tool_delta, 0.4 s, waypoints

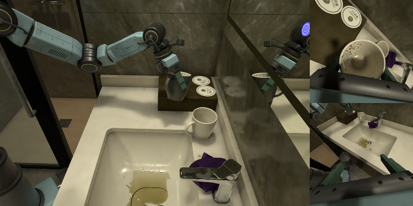R -438 337 156, 64 62 45, 66 -14 -74, 110. L 92 451 691, 45 87 -19, 27 -33 -90, 88. Camera 622, 0 62 78, 100 0 0

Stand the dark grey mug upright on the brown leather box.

R500500500 L570433505522517516490
